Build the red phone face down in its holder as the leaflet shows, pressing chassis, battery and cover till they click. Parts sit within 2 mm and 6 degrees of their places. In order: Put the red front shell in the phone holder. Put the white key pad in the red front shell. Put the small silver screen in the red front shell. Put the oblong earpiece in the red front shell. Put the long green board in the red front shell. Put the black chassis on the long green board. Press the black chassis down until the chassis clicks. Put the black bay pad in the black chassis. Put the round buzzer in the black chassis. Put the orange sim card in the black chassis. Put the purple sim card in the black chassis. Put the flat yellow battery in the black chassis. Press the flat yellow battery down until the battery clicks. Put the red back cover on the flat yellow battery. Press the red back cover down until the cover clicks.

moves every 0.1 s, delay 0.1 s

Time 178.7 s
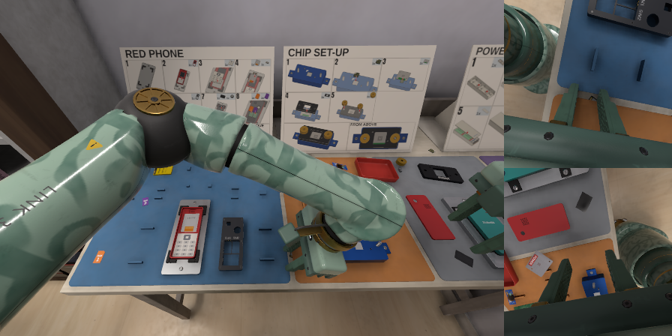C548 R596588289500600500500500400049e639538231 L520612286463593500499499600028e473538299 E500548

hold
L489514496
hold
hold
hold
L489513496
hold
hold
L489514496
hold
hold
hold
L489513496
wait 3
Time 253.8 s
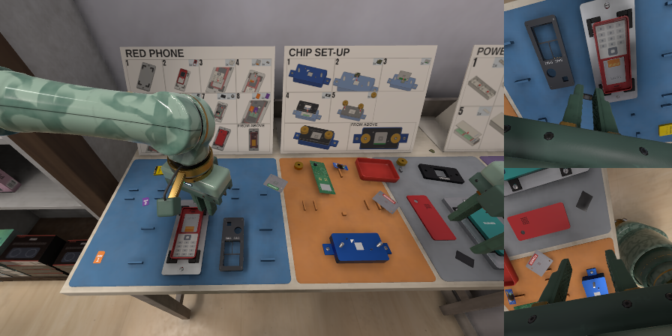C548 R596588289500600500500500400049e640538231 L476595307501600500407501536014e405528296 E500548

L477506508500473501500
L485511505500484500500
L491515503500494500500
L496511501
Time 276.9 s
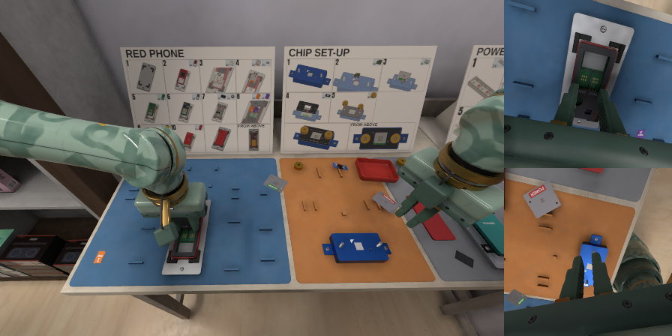C548 R574588296500600500543500410013e634540257 L466605302499600501400499498028e397530292 E500548

L500506499
L500506500
L500508500
L500508500499500500500
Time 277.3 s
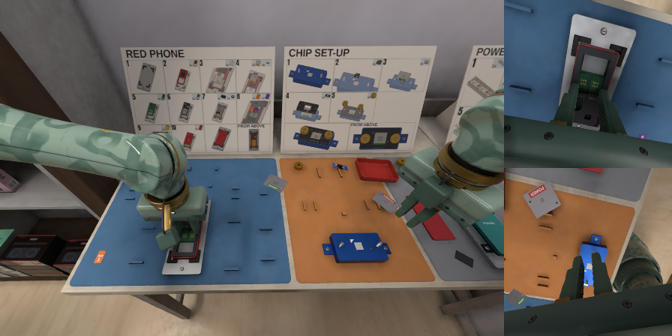C548 R574588296500600500543500410013e634540257 L466608301499600501400499498028e398531292 E500548

hold
hold
L500506500
L500500500
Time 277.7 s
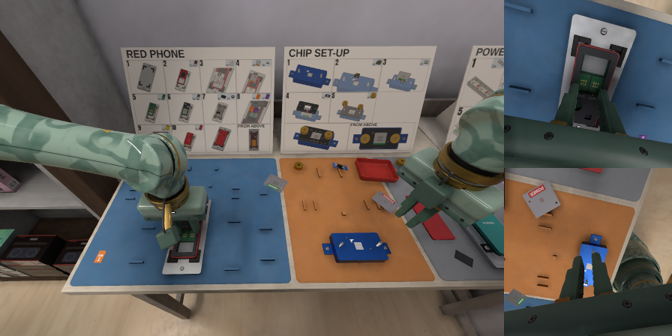C548 R574588296500600500543500410013e634540257 L466608301499600501400499498027e397531293 E500548

L500492500
L500486500
L500485500
L499492499
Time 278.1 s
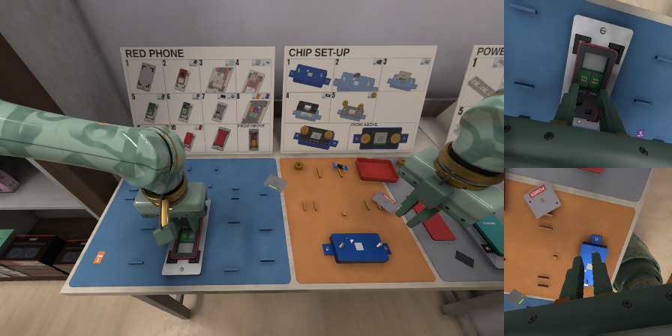C548 R574588296500600500543500410013e634540257 L466604301499600500400499498028e397529292 E500548

L499497500
hold
hold
R513502498500497500508 L500485500
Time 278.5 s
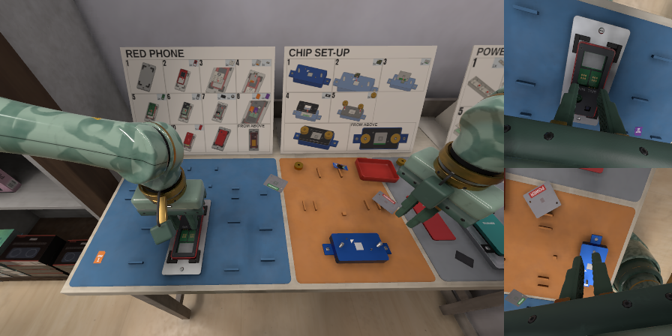C548 R574588296500600500543500410013e634540257 L466603301499600501400499498028e397528291 E500548

R527505496500493499521 L500470500
R539508494501490499500 L496461498e491480489
R545509493501488498512 L488462497e485481484
R547509493501487498500e505496475 L471476494e473491474
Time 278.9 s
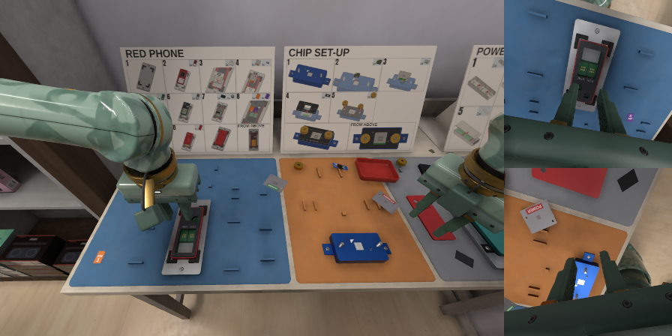C548 R586591295501600501553500415046e637540247 L464590301500600501400500498028e395521289 E500548

R548509494502487498503e505499457 L456491491
R549510494503487499500e503501456 L448499489
R548511493502488499500 L447500489
R541518494501489498500 L447500488
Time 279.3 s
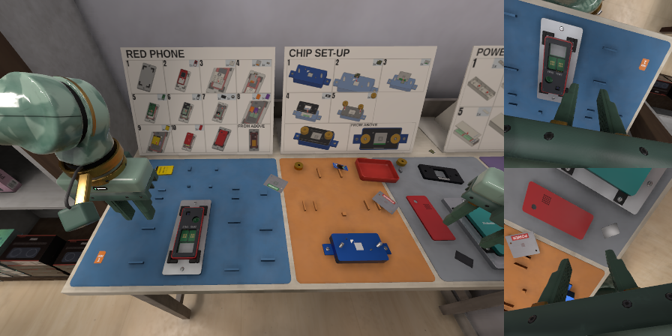C548 R607596292502600503568501427049e640540229 L446586298500600501400500498028e381522275 E500548

R532524496501491498500 L447501489
R519525498 L446501489
R507520499 L447501489
R501512500 L451501490
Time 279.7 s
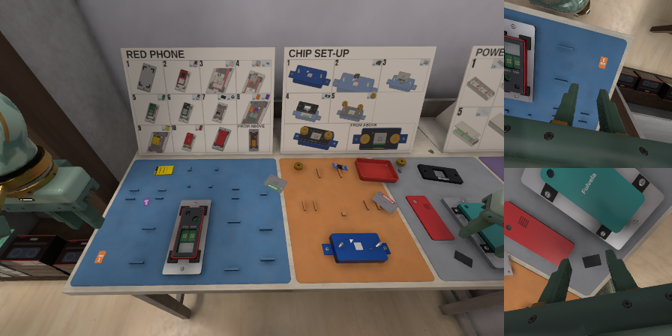C548 R618605290503600504575500434049e640540220 L424586293500600501400500498028e367531252 E500548

L456500491
R500500500 L467500494
L479500496
L490501498
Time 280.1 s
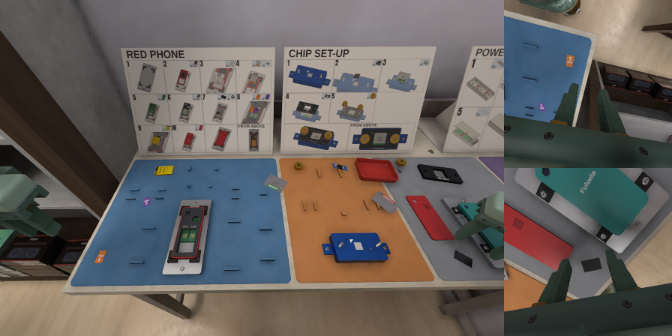C548 R618607291504600504575500434049e640540221 L408586290500600501400500498028e363539234 E500548

L496500499499500500500
L499500499
hold
hold
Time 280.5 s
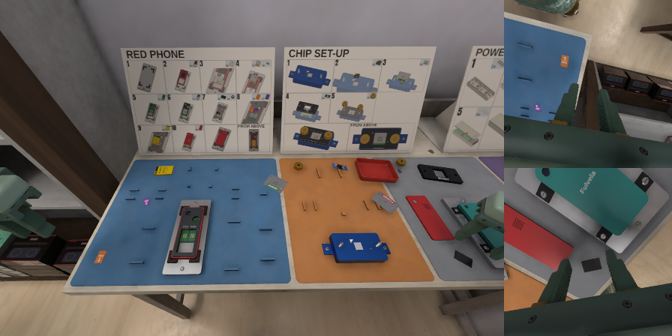C548 R618607291504600504575500434049e640540221 L406587290500600500400500498028e363540232 E500548

hold
hold
L501500500
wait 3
R500505500500499500472
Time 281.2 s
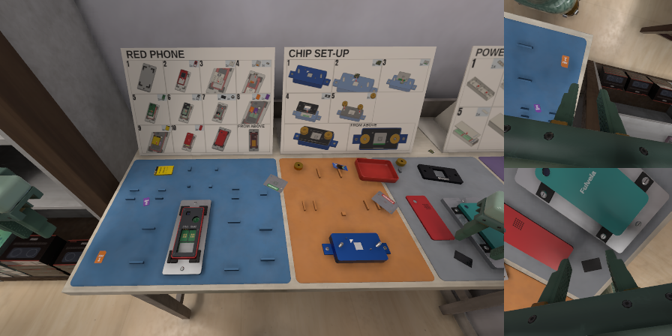C548 R618607291504600504575500434049e640540221 L407587290500600500400500498028e363540232 E500548

R500510500500499500461
R500512500
R500511500
R500509500
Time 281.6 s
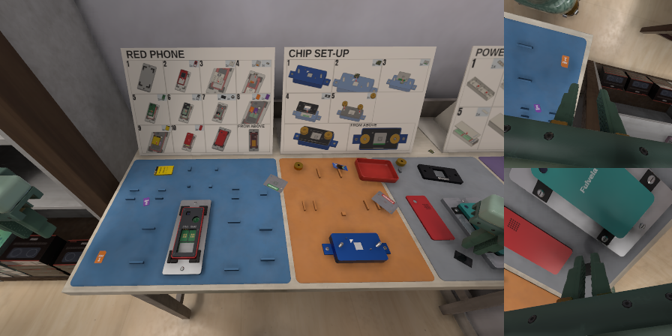C548 R618611291504600504576500435010e640540222 L407587290500600500400500498028e363540232 E500548

R500507500
R500506500
R500504499
R500502499
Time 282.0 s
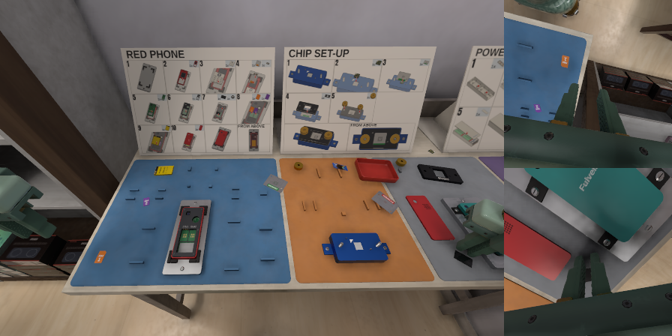C548 R618614291504600504576500435010e640540223 L407587290500600500400500498028e363540232 E500548

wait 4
R500501499
R499501498
hold
R498501497
R498502497500498500500
R497501497500495500500
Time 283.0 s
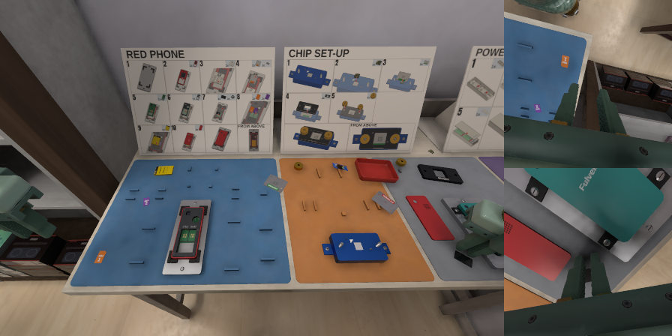C548 R618614291504600505576500435010e640540222 L407587290500600500400500498028e363540232 E500548

R496502497499492501500
R496502497499491501500
R496501497499491501500
R496501497500491501500
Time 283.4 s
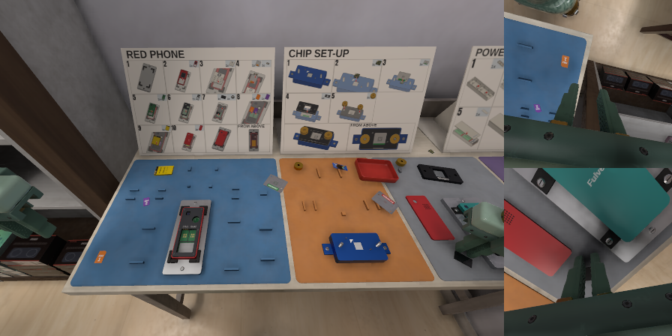C548 R618614290504600505582500443010e640540222 L407587290500600500400500498028e363540232 E500548

R496501497500490501500
R496501497499490500500
R496501497499490500500
R496501497500491501500
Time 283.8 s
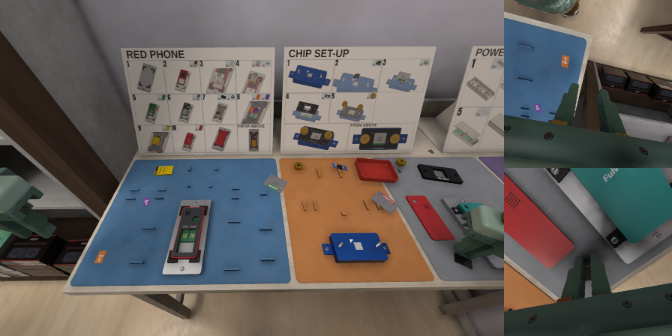C548 R616614290503600506589500455010e640540222 L407587290500600500400500498028e363540232 E500548

R497501498500491501500
R497501497500490500500
R497501497500490500500
R497502497500491501500
